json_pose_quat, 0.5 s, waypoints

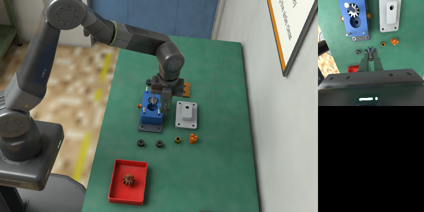R 556 186 187, 1 -1 -100, 100 5 1, 13. Base. Camera 591 -696 1175, -4 66 -75, 99 14 6
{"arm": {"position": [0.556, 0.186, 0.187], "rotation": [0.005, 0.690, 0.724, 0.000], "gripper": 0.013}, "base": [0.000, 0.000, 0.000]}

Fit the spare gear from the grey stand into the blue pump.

{"arm": {"position": [0.502, 0.273, 0.199], "rotation": [0.001, 0.690, 0.724, 0.000], "gripper": 0.000}}
